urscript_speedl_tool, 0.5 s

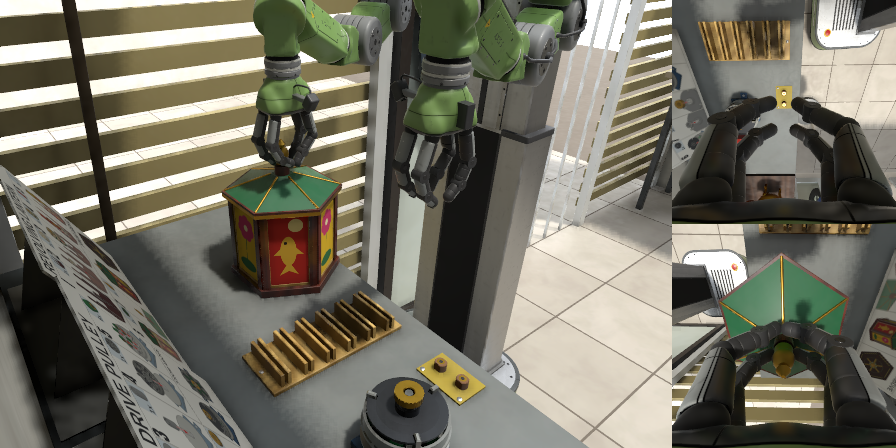R -83 364 870, 1 100 0, -77 1 -63, 0, tips 19 -9 143, 18 5 142, -18 17 145, -18 -18 146. L 137 318 653, 0 100 0, 82 0 57, 15, tips 18 15 146, 18 -16 146, -18 -15 147, -18 15 146. Base. Camera 610, 1 50 87, 100 -1 0

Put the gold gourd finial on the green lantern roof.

speedl(in_tool([-0.001, 0.010, -0.001, 0.00, -0.01, 0.54]), a=5) # right
rq_move(255) # right
set_thumb([0.000, 0.000, 0.000]) # right
set_index([0.000, 0.000, 0.000]) # right
set_middle([0.000, 0.000, 0.000]) # right
set_ring([0.000, 0.000, 0.000]) # right
speedl(in_tool([0.000, 0.000, 0.000, 0.00, 0.00, 0.00]), a=5) # left
rq_move(226) # left
set_thumb([0.000, 0.000, 0.000]) # left
set_index([0.000, 0.000, 0.000]) # left
set_middle([0.000, 0.000, 0.000]) # left
set_ring([0.000, 0.000, 0.000]) # left
set_base([0.000, 0.000, 0.000])
